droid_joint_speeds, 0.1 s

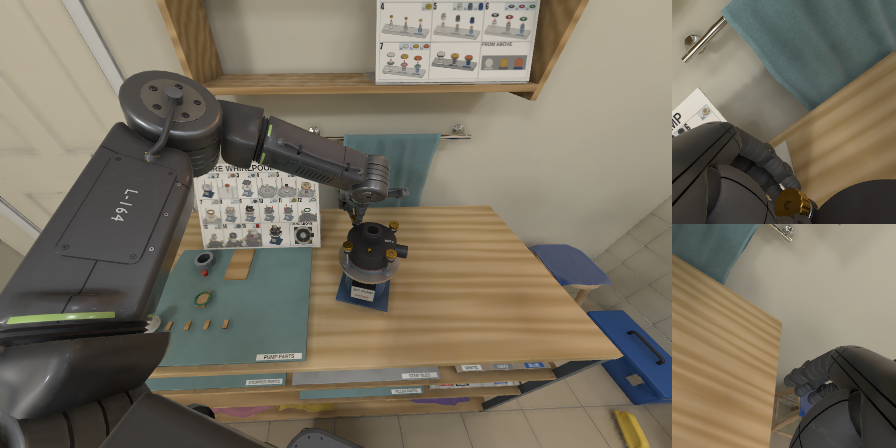R joints 27 104 -4 120 96 -71 30, 419 -385 382, 0 0 -100, 100 0 0, 81, tips 13 -10 103, 18 89 104, 3 90 105, -11 90 102, -24 88 86. L joints 117 21 -126 96 75 -71 107, 585 114 226, 0 1 -100, -86 -51 0, 16, tips 14 -25 104, 19 -53 105, 4 -53 105, -8 -34 52, -17 -33 47. Torso joints 719. Base. Head 18 42. Camera 133 23 616, 71 23 -67, 31 -95 0

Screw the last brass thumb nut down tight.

[-0.01, 0.00, 0.00, -0.01, 0.00, 0.00, -0.01, 0.00, 0.000, 0.000, 0.000, 0.000, 0.000, 0.000, 0.000, 0.000, 0.000, 0.000, 0.000, 0.000, 0.000, 0.000, 0.000, -0.04, 0.54, 0.07, 0.23, -0.20, 0.97, -1.62, 0.99, -0.012, 0.036, 0.025, 0.001, -0.020, 0.010, -0.001, -0.019, 0.010, 0.000, 0.001, -0.011, 0.000, 0.000, 0.000, 0.000, 0.000, 0.000, 0.00, 0.00, 0.00]
